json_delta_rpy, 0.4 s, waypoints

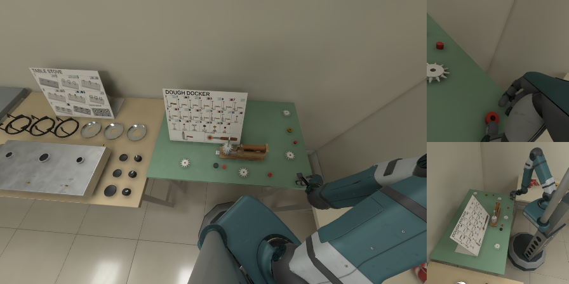R 455 52 7, 11 30 -95, 94 -34 0, 19, tips 17 23 106, 17 71 108, 6 43 74. Base. Head 50 62. Camera -18 222 763, 30 36 -88, 76 -65 0

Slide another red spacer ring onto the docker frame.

{"arm": {"position": {"x": -1.4, "y": 3.7, "z": -11.3}, "rotation": {"roll": 0.0, "pitch": 0.0, "yaw": 0.6}, "thumb": {"thumb_x": 0.1, "thumb_y": -0.2, "thumb_z": 0.1}, "index": {"index_x": 0.0, "index_y": 0.3, "index_z": 0.1}, "middle": {"middle_x": 0.0, "middle_y": 0.0, "middle_z": 0.1}}}
